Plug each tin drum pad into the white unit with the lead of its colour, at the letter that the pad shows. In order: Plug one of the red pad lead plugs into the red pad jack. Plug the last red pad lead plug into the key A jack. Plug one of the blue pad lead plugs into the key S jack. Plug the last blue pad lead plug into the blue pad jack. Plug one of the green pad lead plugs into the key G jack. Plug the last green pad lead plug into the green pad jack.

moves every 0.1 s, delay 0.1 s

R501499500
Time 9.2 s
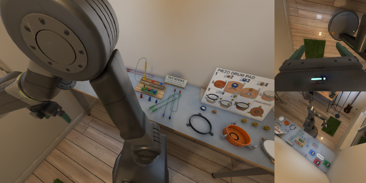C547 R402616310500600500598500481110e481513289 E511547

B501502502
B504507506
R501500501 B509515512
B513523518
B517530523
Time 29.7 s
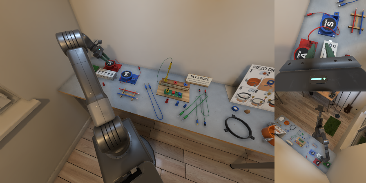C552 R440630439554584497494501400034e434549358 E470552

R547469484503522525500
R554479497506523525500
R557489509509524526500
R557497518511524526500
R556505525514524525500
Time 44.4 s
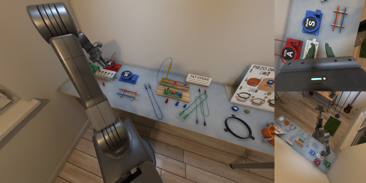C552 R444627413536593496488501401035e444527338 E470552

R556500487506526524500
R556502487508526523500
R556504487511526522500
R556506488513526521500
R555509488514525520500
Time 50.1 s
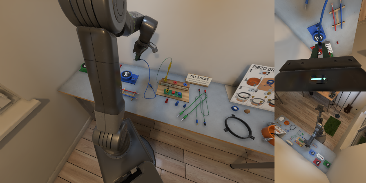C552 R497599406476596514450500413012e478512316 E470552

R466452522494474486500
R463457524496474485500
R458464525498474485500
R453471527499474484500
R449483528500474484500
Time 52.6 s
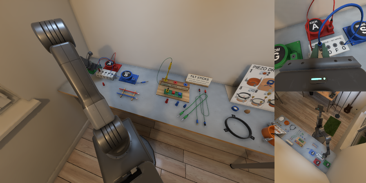C552 R417648437537570561586500448012e426542347 E470552

R501499499
hold
hold
R502499499
hold
R502499499
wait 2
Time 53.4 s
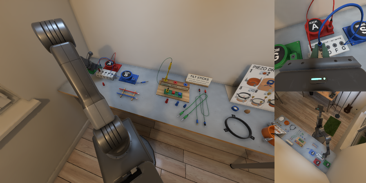C552 R417648437537570561586500448012e427542347 E470552

hold
R500504499
R501508498
R501510498
R501510499
R500511500
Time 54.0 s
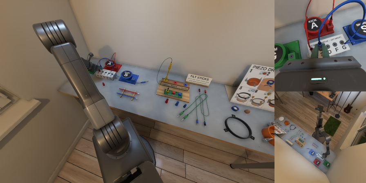C552 R417652437537570561586500448012e426544348 E470552

R501513499
R501515499
R501517499
R501517499
R501520499498500501500
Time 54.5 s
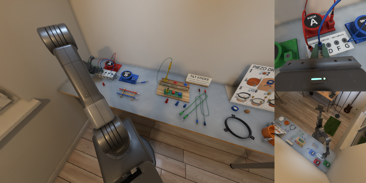C552 R417657437538569562586500448013e424548352 E470552

R501517499
R501510499
R501504499
R501499499
R501498499
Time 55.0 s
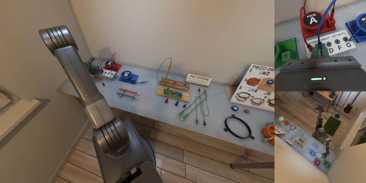C552 R417659437537569562586500448013e424548352 E470552

hold
hold
hold
R501498498500500500512
hold
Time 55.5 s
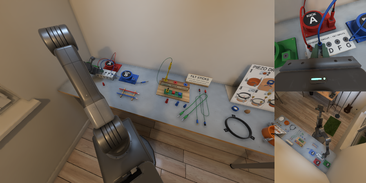C552 R417659437537570561586500448013e424548351 E470552

hold
hold
R500499499
hold
hold
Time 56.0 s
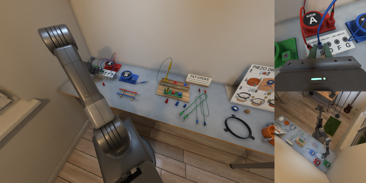C552 R417659437537570561586500448025e424548351 E470552

hold
R496491492
R492480484500500501510
R490463475500498501500
R493451471498495501500
R505446471493488503500
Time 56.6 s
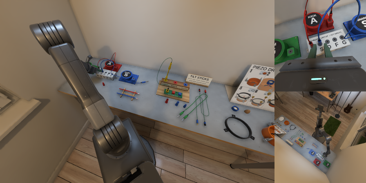C552 R414648429535571561587500450035e427536340 E470552

R520449475489482505500
R531458482488479505500
R536469488488480504500
R535479492489482502500
R533485493490483501500
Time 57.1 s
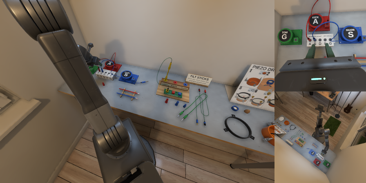C552 R426626419510584554598501481035e448517322 E470552

R532489494489483500500
R533491495489482499500
R536493495488480499500
R540494495487478498500
R546496495485474496500
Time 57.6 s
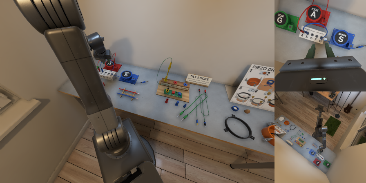C552 R445621417494593536599500515035e460514320 E470552

R552499494483470493500
R557503495482468491500
R559507495482466489500
R559511495484466486500
R559515495486466484500
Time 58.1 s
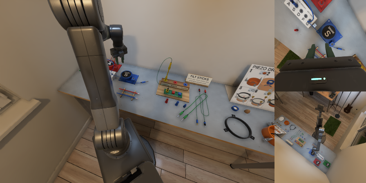C552 R474622414497600503575501566035e468519333 E470552

R559521495488466482500
R559527496490466481500
R557534496493467480500
R552541496495468480500
R543549497497471481500
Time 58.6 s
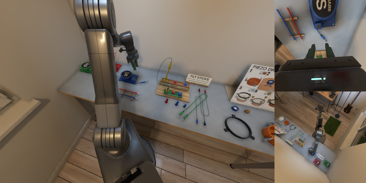C552 R505636412531595492523500597035e472527345 E470552

R533553498499474484500
R519548498501481489500
R507538498501489494500
R501524499501495497500
R500512499
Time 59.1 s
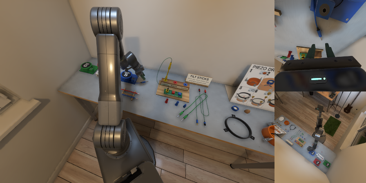C552 R517660412551586504490501600035e475537356 E470552

hold
R499500499
hold
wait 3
R499499498
R498499498
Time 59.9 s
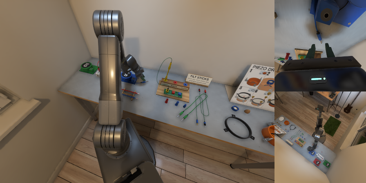C552 R517662412551586505489500599035e475537357 E470552

hold
hold
hold
R500509498
R500519498
R500522498
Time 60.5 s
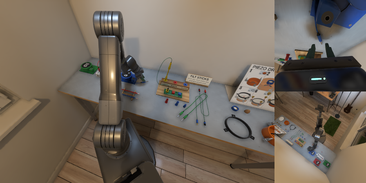C552 R517666412551586505489500599035e475540359 E470552

R500518498
R500512498
R500507499
R500503499
hold
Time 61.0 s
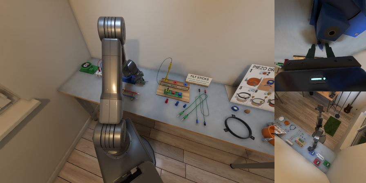C552 R517672411551586505489500599034e476544363 E470552

R500500499500500500466
hold
hold
hold
hold
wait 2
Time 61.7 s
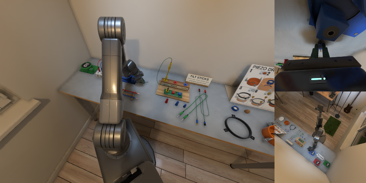C552 R517672412551586505489500599013e476544363 E470552

hold
hold
hold
R499488500500500501500
R499474503500502503500
R500460507500509510500
